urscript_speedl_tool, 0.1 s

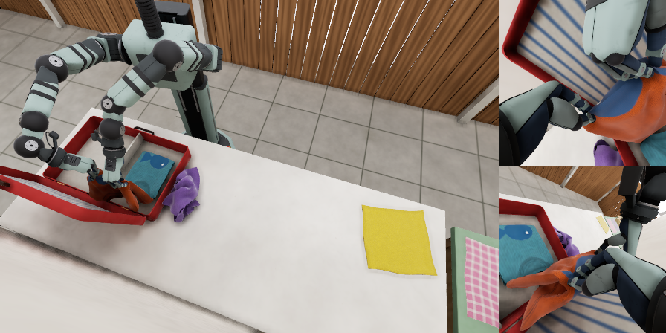R -552 818 427, 0 100 -4, 100 0 -4, 0, tips 17 27 105, 18 41 105, 5 38 105, -10 38 102. L -454 817 390, -1 100 -4, 16 4 99, 1, tips 11 -26 105, 18 -39 104, 7 -40 106, -11 -39 103. Base. Camera 1082, 0 87 48, 100 0 0

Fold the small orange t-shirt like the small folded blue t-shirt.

speedl(in_tool([0.009, 0.010, 0.050, 0.00, 0.00, 0.00]), a=5) # right
rq_move(254) # right
set_thumb([0.000, 0.000, 0.000]) # right
set_index([0.000, 0.000, 0.000]) # right
set_middle([0.000, 0.000, 0.000]) # right
set_ring([0.000, 0.000, 0.000]) # right
speedl(in_tool([-0.013, 0.009, 0.046, -0.01, -0.01, 0.09]), a=5) # left
rq_move(255) # left
set_thumb([0.000, 0.000, 0.000]) # left
set_index([0.000, 0.000, 0.000]) # left
set_middle([0.000, 0.000, 0.000]) # left
set_ring([0.000, 0.000, 0.000]) # left
set_base([0.000, 0.000, 0.00])
